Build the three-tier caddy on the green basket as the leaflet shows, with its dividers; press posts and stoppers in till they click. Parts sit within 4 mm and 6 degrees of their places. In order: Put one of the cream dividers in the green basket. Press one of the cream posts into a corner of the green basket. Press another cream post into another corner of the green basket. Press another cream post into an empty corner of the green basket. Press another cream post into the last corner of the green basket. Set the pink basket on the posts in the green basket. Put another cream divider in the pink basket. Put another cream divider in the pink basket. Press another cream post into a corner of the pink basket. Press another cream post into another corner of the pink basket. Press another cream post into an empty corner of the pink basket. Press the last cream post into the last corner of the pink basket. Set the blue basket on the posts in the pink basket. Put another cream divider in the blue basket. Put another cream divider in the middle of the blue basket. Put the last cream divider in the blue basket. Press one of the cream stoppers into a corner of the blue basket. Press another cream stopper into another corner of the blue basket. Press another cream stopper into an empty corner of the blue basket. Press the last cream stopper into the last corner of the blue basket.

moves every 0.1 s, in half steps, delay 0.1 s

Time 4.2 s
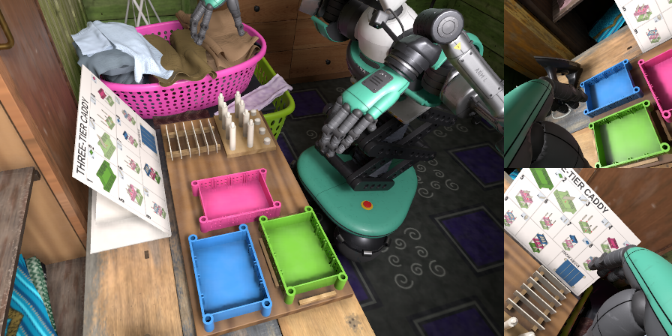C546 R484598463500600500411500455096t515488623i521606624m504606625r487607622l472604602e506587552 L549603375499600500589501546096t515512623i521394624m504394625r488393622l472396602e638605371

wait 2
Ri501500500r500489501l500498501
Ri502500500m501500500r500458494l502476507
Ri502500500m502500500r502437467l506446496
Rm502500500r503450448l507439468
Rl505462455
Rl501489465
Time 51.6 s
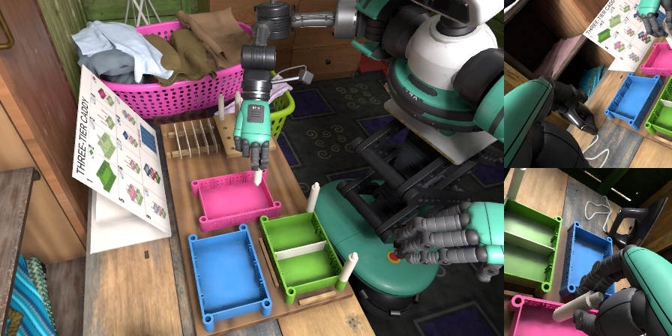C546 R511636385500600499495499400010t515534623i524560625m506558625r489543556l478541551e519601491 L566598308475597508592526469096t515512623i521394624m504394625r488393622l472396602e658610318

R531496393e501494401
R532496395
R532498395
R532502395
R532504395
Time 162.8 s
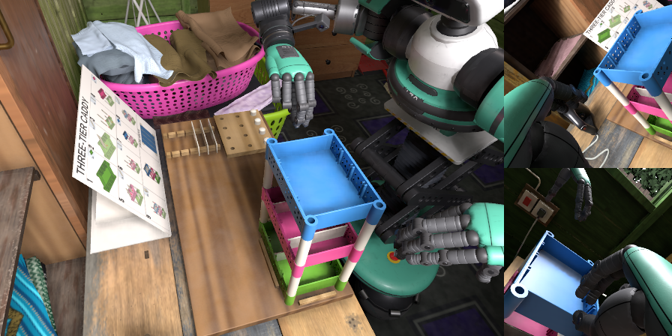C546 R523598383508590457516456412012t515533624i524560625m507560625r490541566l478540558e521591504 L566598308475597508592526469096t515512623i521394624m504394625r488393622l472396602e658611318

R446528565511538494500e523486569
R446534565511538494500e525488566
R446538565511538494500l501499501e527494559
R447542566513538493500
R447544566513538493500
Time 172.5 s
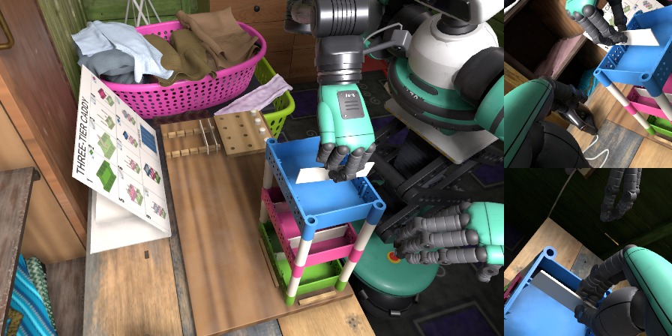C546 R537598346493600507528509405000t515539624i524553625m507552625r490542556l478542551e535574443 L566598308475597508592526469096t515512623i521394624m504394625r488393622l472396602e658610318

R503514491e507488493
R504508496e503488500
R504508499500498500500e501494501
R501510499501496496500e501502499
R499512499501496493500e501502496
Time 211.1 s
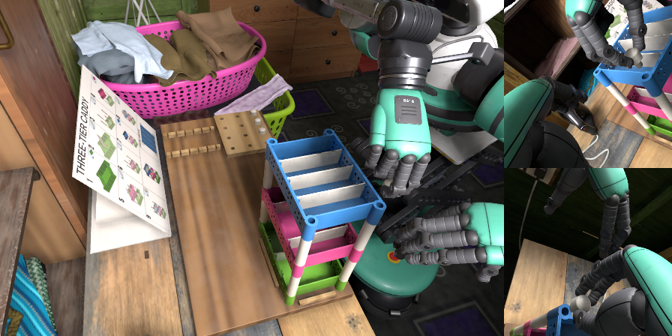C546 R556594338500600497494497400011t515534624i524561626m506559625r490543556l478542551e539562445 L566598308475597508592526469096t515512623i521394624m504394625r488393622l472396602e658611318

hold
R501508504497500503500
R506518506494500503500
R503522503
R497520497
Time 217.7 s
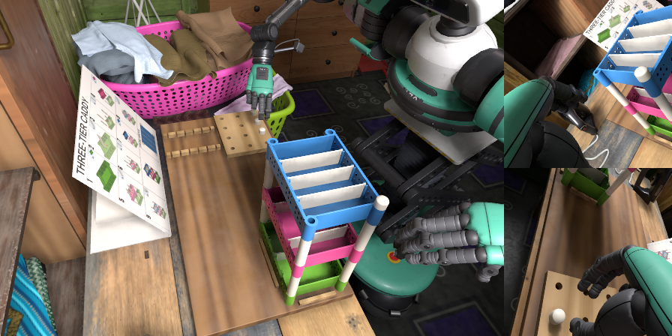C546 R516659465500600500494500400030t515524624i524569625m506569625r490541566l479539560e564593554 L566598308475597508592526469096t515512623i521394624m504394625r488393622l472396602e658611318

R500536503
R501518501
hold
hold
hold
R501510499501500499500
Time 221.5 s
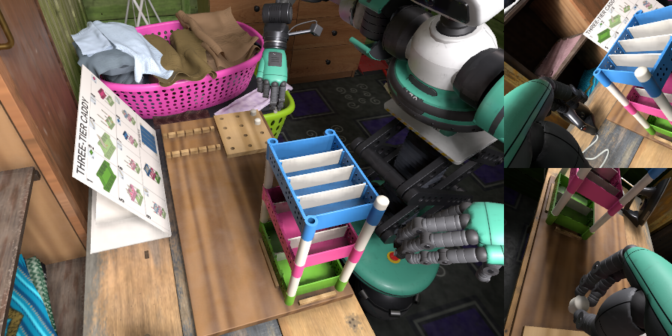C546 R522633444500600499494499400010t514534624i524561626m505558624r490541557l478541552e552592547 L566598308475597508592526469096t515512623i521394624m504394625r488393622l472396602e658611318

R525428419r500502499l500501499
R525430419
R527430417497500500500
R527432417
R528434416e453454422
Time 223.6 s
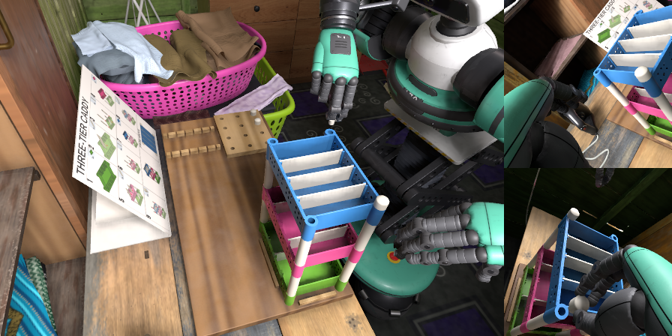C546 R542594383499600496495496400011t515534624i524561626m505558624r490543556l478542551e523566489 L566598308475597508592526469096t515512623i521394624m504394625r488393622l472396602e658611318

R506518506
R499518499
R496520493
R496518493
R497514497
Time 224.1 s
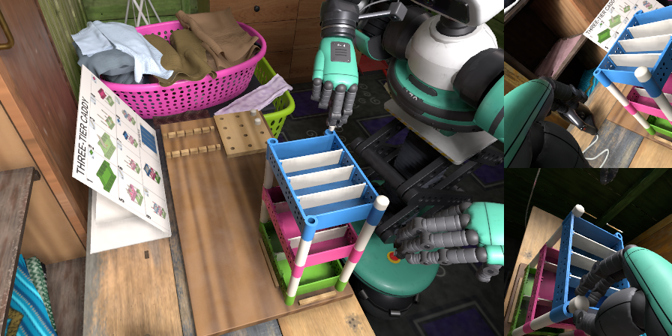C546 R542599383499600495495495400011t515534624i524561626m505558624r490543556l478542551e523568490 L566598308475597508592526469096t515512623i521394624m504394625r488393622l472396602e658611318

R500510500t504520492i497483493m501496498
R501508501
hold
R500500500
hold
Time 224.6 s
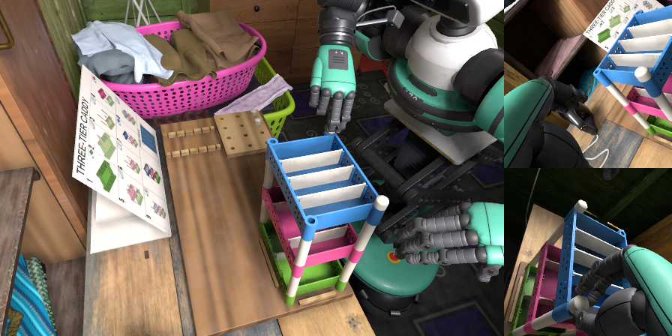C546 R542601383499600495495494400011t515534624i525560626m507558624r490543556l478542551e522569490 L566598308475597508592526469096t515512623i521394624m504394625r488393622l472396602e658611318

Rt505524490i495481492m499494498
R500504500t505527489i495480491m499493497
R500508500t505527488
R500514500t505528488i497479491m500493497
R500514500
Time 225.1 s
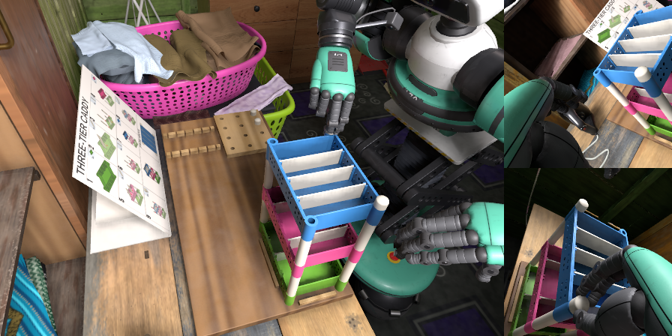C546 R542602382499600495495494400010t515534624i523561626m506558624r490543556l478542551e522569490 L566598308475597508592526469096t515512623i521394624m504394625r488393622l472396602e658611318

R500518500
R500526500t505527489m500494498
R500530500
R500532500t504526489i498484494m500490495
R499532499
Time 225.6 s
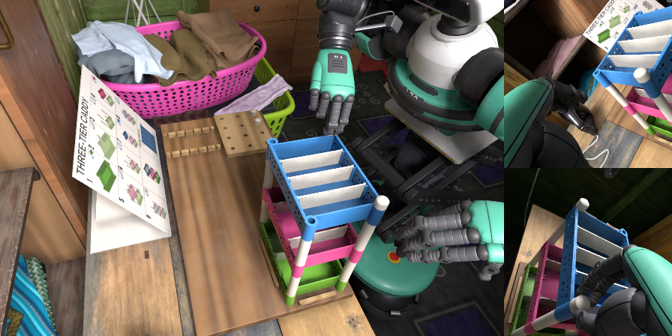C546 R542603383498600493495493400010t514534624i523561626m505558624r490543556l478542551e522570491 L566598308475597508592526469096t515512623i521394624m504394625r488393622l472396602e658611318

hold
Rt504529487i498482493m500489494
Rt504530487
Rt503523491i498486495m500491496
R500522500t501508498i498496499m500497499
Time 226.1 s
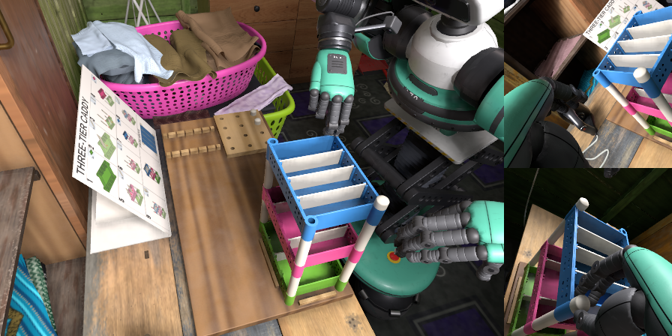C546 R542604383498600493495493400010t514534623i525560625m506558623r490543556l478542551e522570491 L566598308475597508592526469096t515512623i521394624m504394625r488393622l472396602e658611318

R501514499t500499500i499501500m499500500
R501506499t500498500i499501500m500501500e501494499
R500496500t501499500i499502500m500502500e503490500
R500494500t501499500i499503500m500503500
R500492500t501495500i499507500m500507501r500499501l500499501
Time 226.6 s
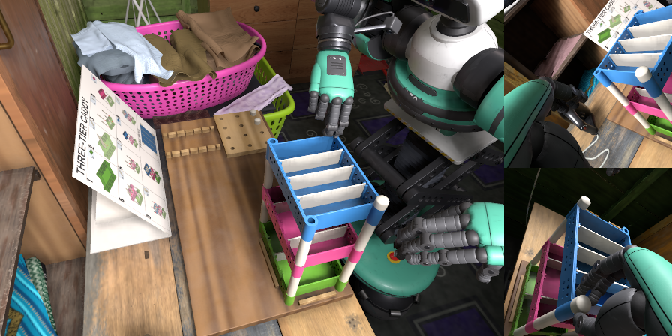C546 R542604382499600495495494400016t514530624i523563626m506560624r490543556l478542551e522570490 L566598308475597508592526469096t515512623i521394624m504394625r488393622l472396602e658611318

R500490500t501493500i500507499m500508501r500499502l501497503
R501486501i501505500m500507501r500498506l500499504
R501470501t500498501r500499504l500499503
R499454504r500497504l501500505
R492450523r500499505
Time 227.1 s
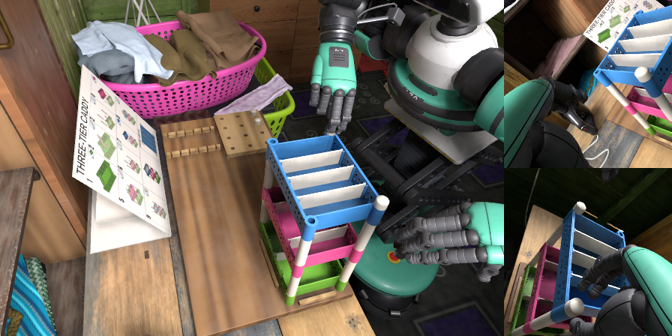C546 R542599383499600494495494400030t515524624i524570625m506569625r490541561l478540555e523568490 L566598308475597508592526469096t515512623i521394624m504394625r488393622l472396602e658611318

R485460547l501500504
R476490577r500501503e508508572
R469520595501502499500
R467542604
R467552601503500500500
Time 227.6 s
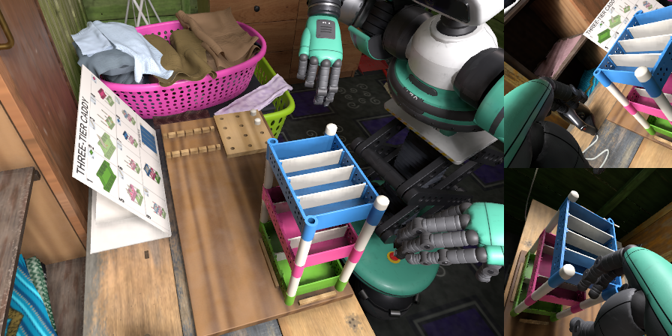C546 R536597402499600494494494400030t515524625i524570626m506569625r490540566l479539559e525572509 L566598308475597508592526469096t515512623i521394624m504394625r488393622l472396602e658611318

R468558597
R469562595504500499500
R469564595
R471564594
R471566594
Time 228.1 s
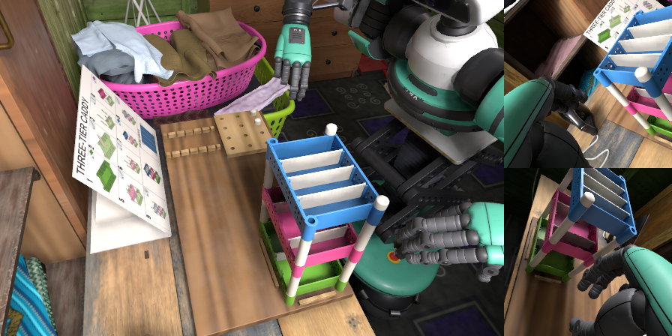C546 R528613427499600496494496400030t515524625i524570626m506569625r490540566l479539559e537585534 L566598308475597508592526469096t515512623i521394624m504394625r488393622l472396602e658611318

R471568591503500500500
R471568591504500499500
R472570590
R471572588
R472574587503500500500
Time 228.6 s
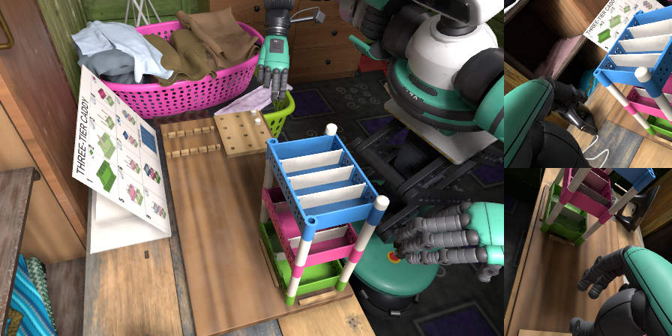C546 R521629448499600497494497400030t515524625i524570626m506569625r490540566l479539559e553591548 L566598308475597508592526469096t515512623i521394624m504394625r488393622l472396602e658611318

R472576584e559510529
R473578583503500500500e551512522
R475582578e541510515
R477586573
R481586557503500500500
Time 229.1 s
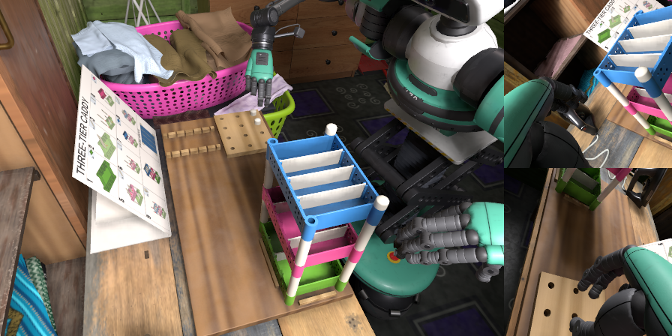C546 R514652471500600499494499400030t515524625i524570626m506569625r490540566l479539559e570593556 L566598308475597508592526469096t515512623i521394624m504394625r488393622l472396602e658611318

R485576541
R492556523
R497536511
R500518503
hold
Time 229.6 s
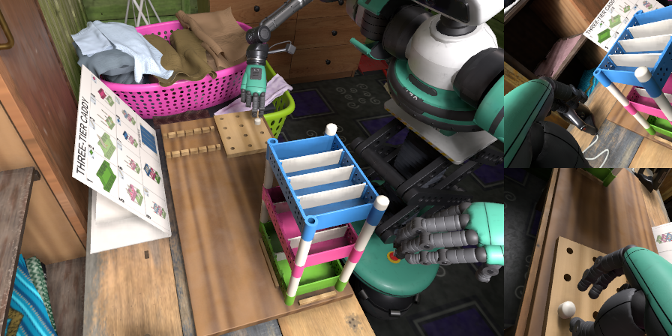C546 R512665477500600500494500400030t515524625i524570626m506569625r490540566l479539559e569593556 L566598308475597508592526469096t515512623i521394624m504394625r488393622l472396602e658611318

hold
hold
R501510499
R501522499
R501532499
R500532500
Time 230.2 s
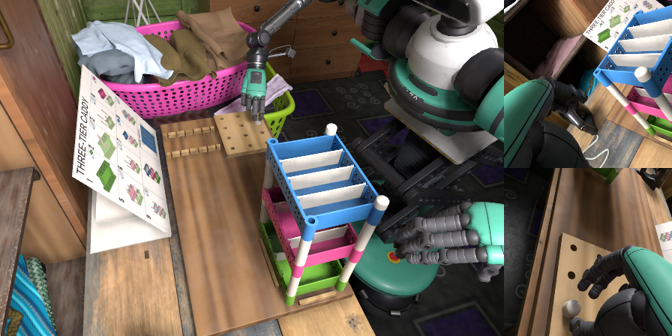C546 R512668477500600500494500400030t515524625i524570626m506569625r490540566l479539559e568593555 L566598308475597508592526469096t515512623i521394624m504394625r488393622l472396602e658611318

R501526501
R500518500
hold
R500502500
hold
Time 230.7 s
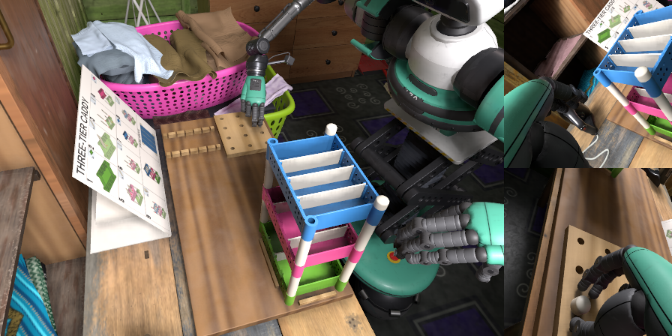C546 R512674477500600500494500400030t515524625i524570626m506569625r490540566l479539559e566593555 L566598308475597508592526469096t515512623i521394624m504394625r488393622l472396602e658611318

hold
Rt500504500i500497500m501498501
Rt500509500i500491500m501493501
Rt500506500i500493500m500494500
Rt501507498i499496499m500497498r500500499
Rt500502500i500497500m500497500r500500501
Rt500502499i500497499m500499500
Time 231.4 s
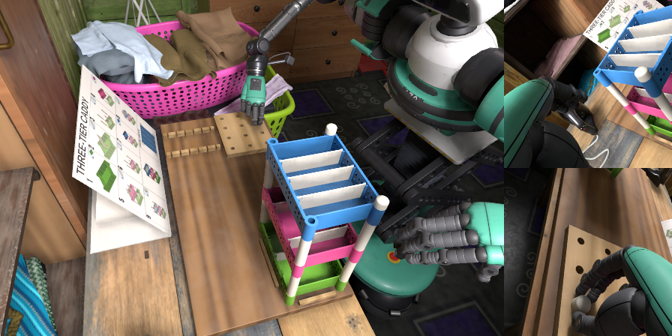C546 R512674477500600500494500400016t515531624i524563625m506563625r490540566l479539559e566593555 L566598308475597508592526469096t515512623i521394624m504394625r488393622l472396602e658611318

Rt501510497i499493498m500494498r500500498l500500498
Rt502520493i498490497m499491496
R500496500t502522492i498490497m499491496r500500497l501500497
R500484500i498489496m499491496r500500497
R500466500t503520493i498488496r500500497l501500498
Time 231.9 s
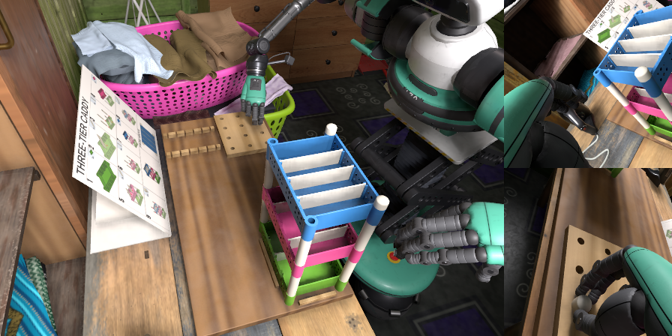C546 R512673477500600500494500400012t514534623i524561625m506561624r490540563l479539557e567593555 L566598308475597508592526469096t515512623i521394624m504394625r488393622l472396602e658611318

R500438497r500500497l500500498
R501412490r500500497l500500498e517504505
R504398476
R505396463m500491496r500501497l500501498
R506404448
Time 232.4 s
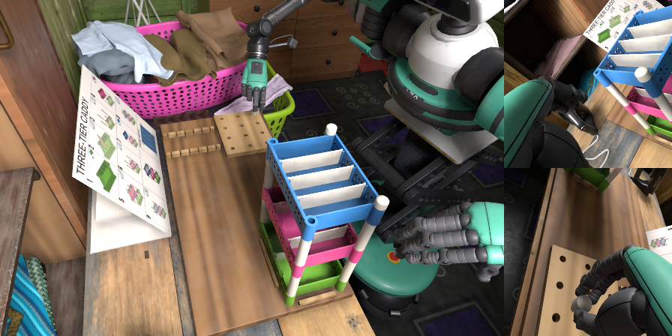C546 R512653474499600500494500400011t514534624i524561625m505561624r490540559l479540554e570593556 L566598308475597508592526469096t515512623i521394624m504394625r488393622l472396602e658610318

R507408432
R508416422r499501499l500501498
R510422418
R510426412
R510430409m500490496r500501499
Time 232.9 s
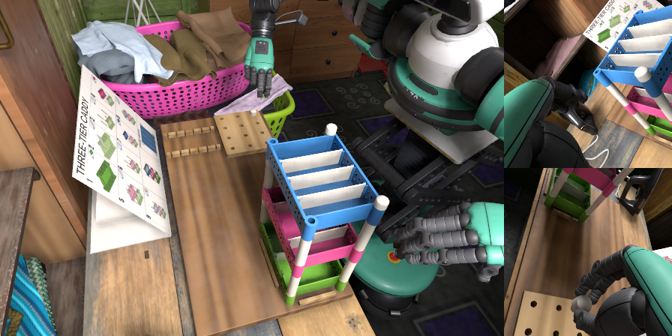C546 R514633457500600500494500400012t514534624i524561625m506561624r490541557l478541551e558592551 L566598308475597508592526469096t515512623i521394624m504394625r488393622l472396602e658610318

R510436406
R510440404497498500500
R511442402
R511444399e434466425
R512448398
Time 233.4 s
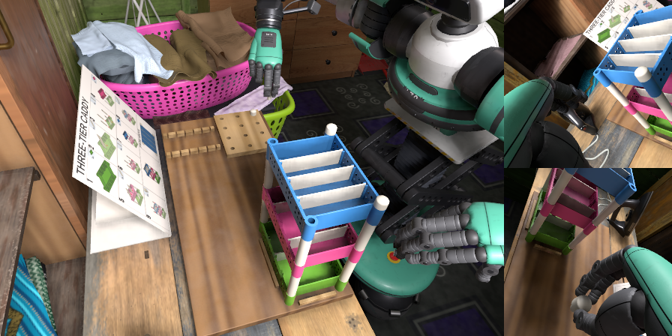C546 R516617433500600499495499400011t515534624i524561625m506561625r490542556l478541551e538587536 L566598308475597508592526469096t515512623i521394624m504394625r488393622l472396602e658610318

R512450398
R511450397
R511452397
R512454395e473462404
R512456395e483460403
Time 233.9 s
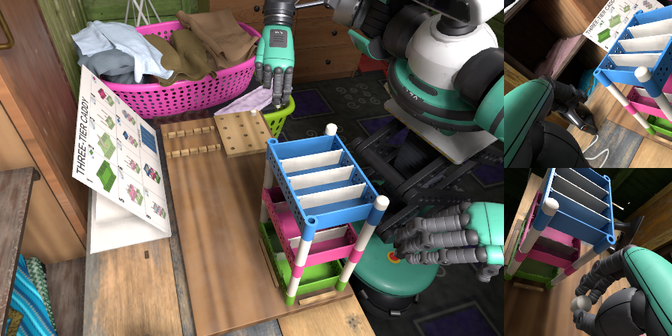C546 R520602403500600499495499400011t515534624i524561625m506561625r490542556l478541551e523575506 L566598308475597508592526469096t515512623i521394624m504394625r488393622l472396602e658611318

R509458395e491460400
R511458394496500501500
R511462394
R511462394
R509466392
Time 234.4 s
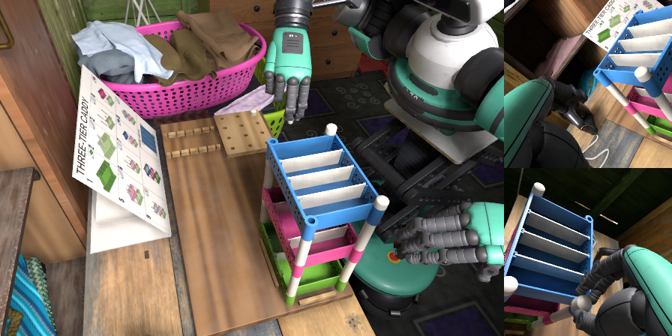C546 R522592376500600498495498400012t515534624i524561625m506561625r490542556l478541551e523567478 L566598308475597508592526469096t515512623i521394624m504394625r488393622l472396602e658610318

R511468391e533478390
R511472391e545476390
R509478389
R509488387
R509504389
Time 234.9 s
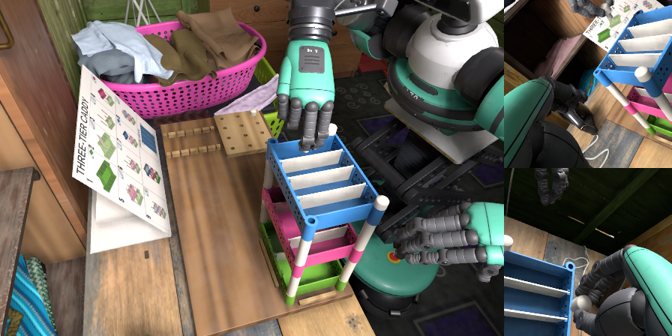C546 R525585350501600498495498400011t515534624i524561625m506561625r490542556l478541551e532563454 L566598308475597508592526469096t515512623i521394624m504394625r488393622l472396602e658610318

R507526409
R503544436
R499544466
R497530486
R496516499
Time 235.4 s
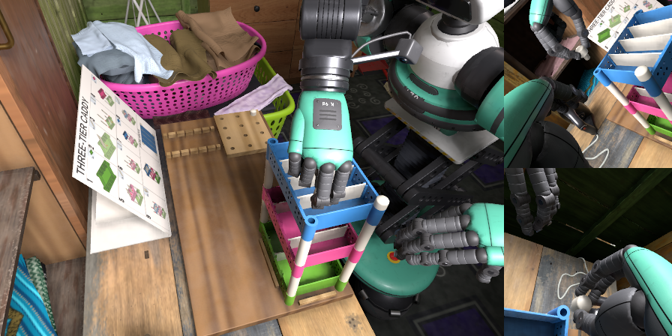C546 R527592329500600498495498400011t515534624i524561625m506561625r490542556l478541551e548569432 L566598308475597508592526469096t515512623i521394624m504394625r488393622l472396602e658610318

hold
R499500501499500501500
R500498500
R500500500497500500500
R504510504496500501500
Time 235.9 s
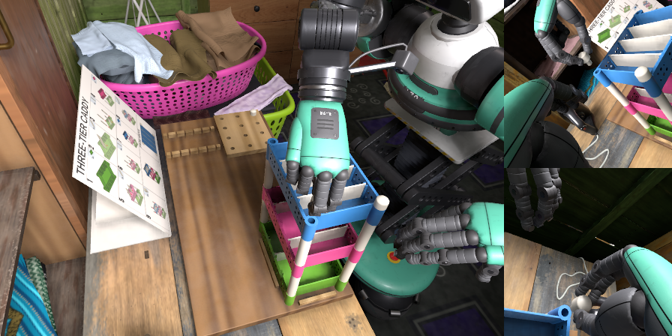C546 R527594329499600497495497400011t515534624i524561625m506561625r490542556l478541551e547569433 L566598308475597508592526469096t515512623i521394624m504394625r488393622l472396602e658610318

R506520511494500503500
R502524507
R497522500
R496518493
R496516493t503519494m500489495r500501499
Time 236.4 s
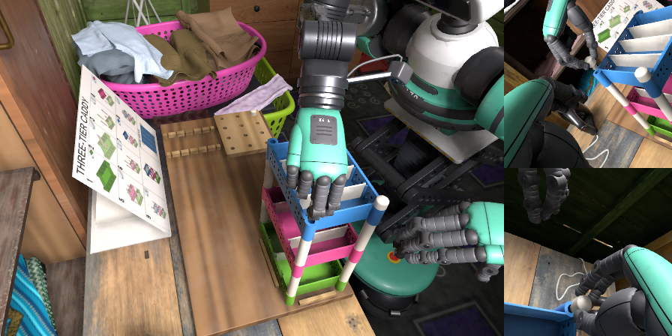C546 R527598330498600494495494400011t515534624i524561625m506561625r490542556l478541551e541571437 L566598308475597508592526469096t515512623i521394624m504394625r488393622l472396602e658610318

R497514497
R500512500e497498506
hold
hold
hold
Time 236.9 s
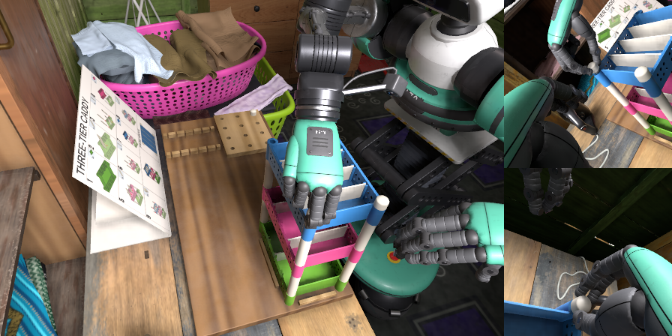C546 R526602329498600494495494400012t515533624i524560625m507560624r490543556l478541551e541572437 L566598308475597508592526469096t515512623i521394624m504394625r488393622l472396602e658611318

R501498501
R500500500t504524490i497488495m499488494
R500504500t505530487i497485494m499486493
R500510500t505530486m499485492
R500514500i497484494
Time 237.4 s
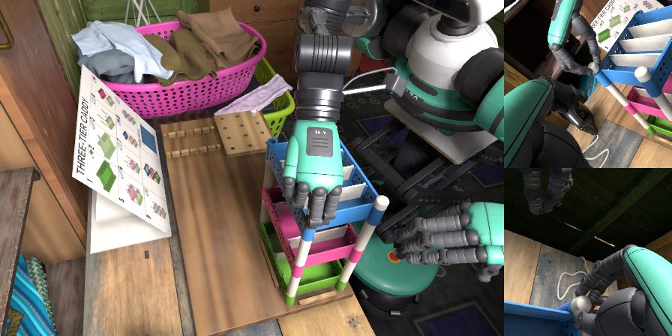C546 R527602329498600494495494400011t515534624i524560625m507560624r490543556l478541551e541572437 L566598308475597508592526469096t515512623i521394624m504394625r488393622l472396602e658611318

R499516499
R500518500
R500524500
R499530499
R499532499t504530486m498486493
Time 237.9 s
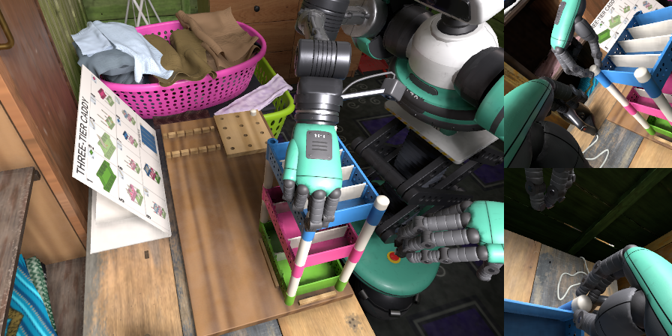C546 R527604329498600493495493400011t515534623i523560625m507561624r490543556l478541551e540573438 L566598308475597508592526469096t515512623i521394624m504394625r488393622l472396602e658611318

R499532499
hold
hold
R497522497t504523491i499488496m501489496
R497514497t501508498i500496499m501496499
R497506497t500499500i500501500m500501500
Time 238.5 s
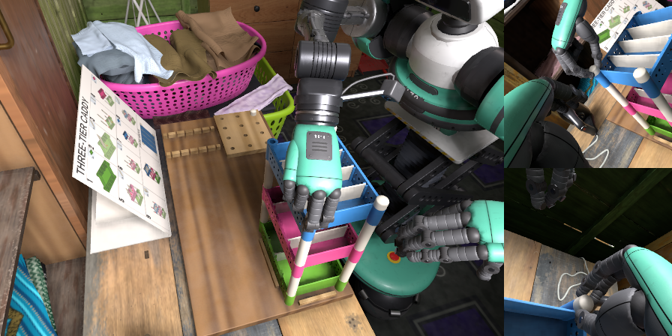C546 R527604330498600493495493400011t513535623i523561625m505561624r490543556l478541551e540573438 L566598308475597508592526469096t515512623i521394624m504394625r488393622l472396602e658611318

R499502499t500499500i499501500
R499498499t500499500i499502500m499502500
Rt500499500i499502500m500503500
R500492500t500495500i500506500m500506501r500499501l500499501
R500486500t501493500i501506500m501505501r500499502l501497503
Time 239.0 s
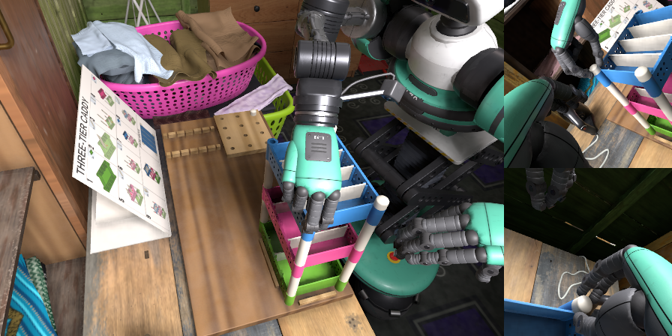C546 R526604329498600494495494400017t514531624i522563626m504563624r490543556l478541551e540573437 L566598308475597508592526469096t515512623i521394624m504394625r488393622l472396602e658611318

R500468500m501504501r500498506l500498505
R501450504t501497501m501502500r500499504
R500432517l500500503
R496426535m501501500r500498503l500501503
R491444569r500498503e460466567
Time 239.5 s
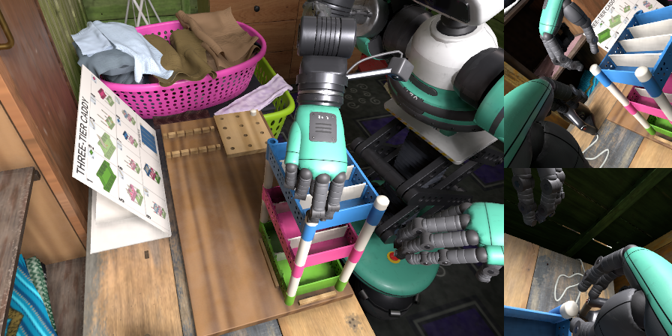C546 R526592331498600494495494400030t515524624i523569626m506569625r490541561l478539556e542568438 L566598308475597508592526469096t515512623i521394624m504394625r488393622l472396602e658610318

R488472599r500499503l501500502e433472605
R485500616501500499500r500500502
R485516619l501500501
R488526616504500499500r500501501l500500501
R488530613r500501501e463516614
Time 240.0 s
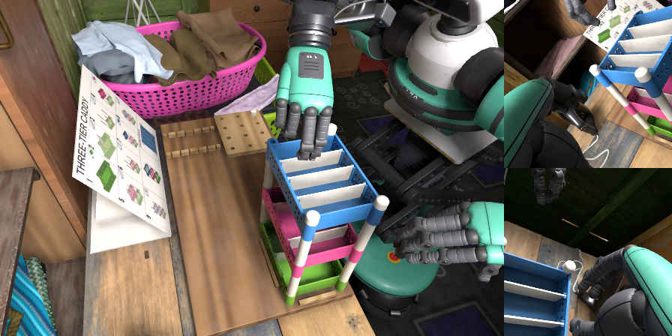C546 R523588357498600494495494400030t515524625i523569626m506569625r490539565l479539559e526566467 L566598308475597508592526469096t515512623i521394624m504394625r488393622l472396602e658611318

R488536613e474518614
R487538612e482524611
R487542612503500497500e491530611
R488544611
R488544611
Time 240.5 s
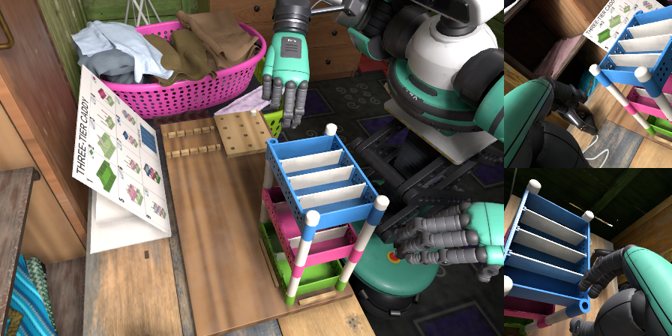C546 R520598386498600495494495400030t515524625i523569626m506569625r490540566l479539559e522572497 L566598308475597508592526469096t515512623i521394624m504394625r488393622l472396602e658611318

R489548609
R488548608504500499500
R488548608e534532597
R488548608e544530595
R488550608e554532597
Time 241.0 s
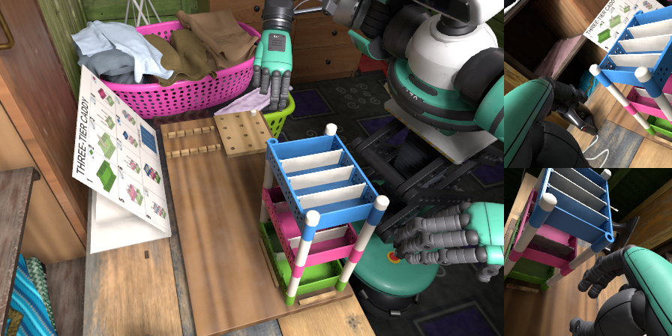C546 R517610414498600497494496400030t515524625i523569626m506569625r490540566l479539559e529582523 L566598308475597508592526469096t515512623i521394624m504394625r488393622l472396602e658611318

R488550608
R488554608503500497500
R488552605
R488554602
R488556602
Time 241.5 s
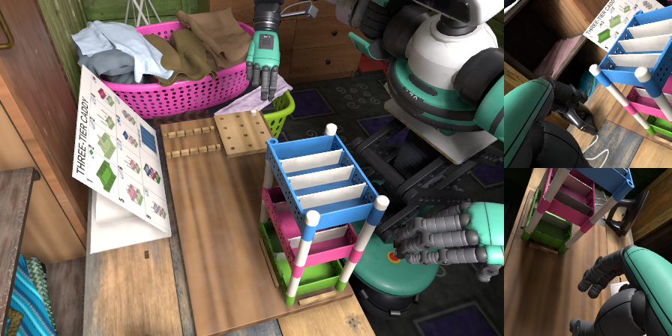C546 R514623441499600497494497400030t515524625i523569626m506569625r490540566l479539559e548590544 L566598308475597508592526469096t515512623i521394624m504394625r488393622l472396602e658611318

R488558602
R489560601503500500500
R489562598
R489566595e560512524
R489570592503500497500
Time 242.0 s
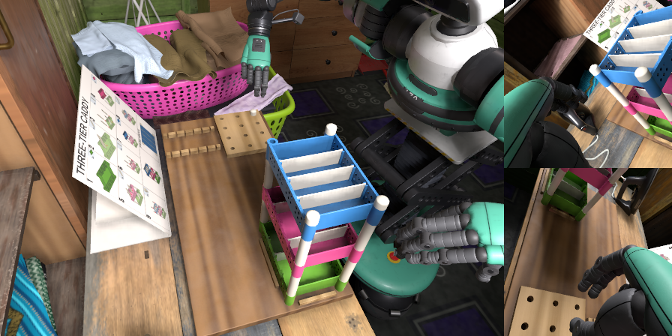C546 R511638467499600498494498400030t515524625i523569626m506569625r490540566l479539559e567593555 L566598308475597508592526469096t515512623i521394624m504394625r488393622l472396602e658611318

R489574586
R492582581
R493580562
R494574544
R496556524
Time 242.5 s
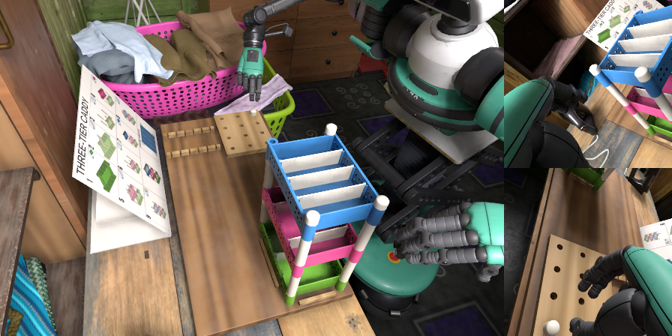C546 R509658487500600499494499400030t515524625i523569626m506569625r490540566l479539559e574593557 L566598308475597508592526469096t515512623i521394624m504394625r488393622l472396602e658610318

R500538511
hold
R500504500
hold
hold
